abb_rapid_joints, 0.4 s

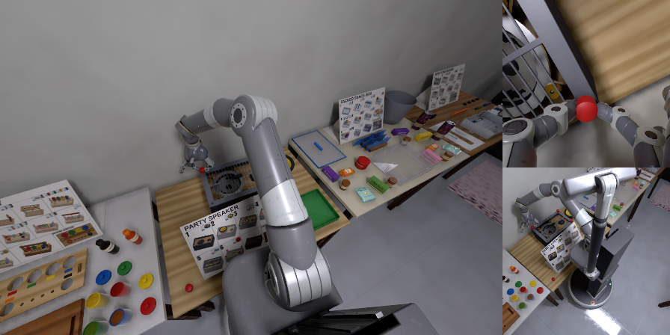R joints 4 54 33 80 -50 64 -44, 685 183 188, 1 0 -100, 45 89 1, 20, tips 0 -23 175, 30 104 172, 0 21 178, -30 104 172. Torso joints 815. Base. Camera 13 132 940, 61 -21 -77, -32 -95 0
MoveAbsJ [4.3,54.2,33.1,79.9,-50.4,64.4,-44.0], vmax, fine, tool0;
g_MoveTo 20.4;
Set_thumb [0.0,-22.7,174.7];
Set_index [30.3,104.1,172.3];
Set_middle [0.0,21.0,177.6];
Set_ring [-30.3,104.1,172.3];
Set_torso [814.9];
Set_base [0.0,0.0,0.0];

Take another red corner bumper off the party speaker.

MoveAbsJ [4.3,53.9,33.2,79.9,-50.3,64.9,-44.2], vmax, fine, tool0;
g_MoveTo 5.5;
Set_thumb [0.0,12.3,156.7];
Set_index [30.3,98.5,174.6];
Set_middle [0.0,-31.0,143.6];
Set_ring [-30.3,98.5,174.6];
